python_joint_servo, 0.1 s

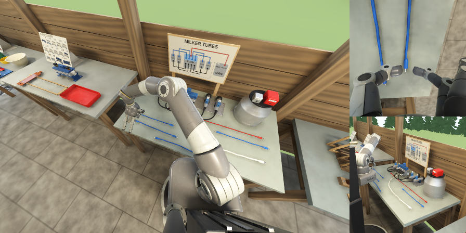R joints -26 66 35 69 -52 66 -114, 522 495 47, -7 2 -100, -93 35 7, 22, tips 0 -24 158, 30 124 157, 0 22 160, -30 123 158. Torso joints 826. Base. Head 2 56. Camera 11 159 863, 56 2 -83, 3 -100 0
arm.servo_j([-0.459, 1.159, 0.609, 1.203, -0.915, 1.156, -1.983])
arm.gripper.move(0.022)
arm.move_thumb(0.000, -0.024, 0.158)
arm.move_index(0.030, 0.124, 0.157)
arm.move_middle(0.000, 0.022, 0.160)
arm.move_ring(-0.030, 0.123, 0.158)
torso.move(0.826)
base.move(0.000, 0.000, 0.000)
head.move(0.035, 0.978)

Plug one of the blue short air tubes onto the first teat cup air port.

arm.servo_j([-0.456, 1.165, 0.610, 1.208, -0.914, 1.140, -1.976])
arm.move_thumb(0.000, -0.024, 0.157)
arm.move_ring(-0.030, 0.125, 0.156)
head.move(0.035, 0.976)
